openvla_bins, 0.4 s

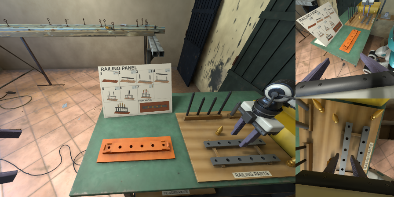R 406 178 508, 0 78 62, 5 62 -78, 48. L -353 140 296, 56 28 78, 61 49 -62, 128. Base. Camera 525, 0 -78 -63

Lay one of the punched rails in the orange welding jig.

127 133 132 128 128 128 95 128 128 128 128 128 128 255 128 128 128
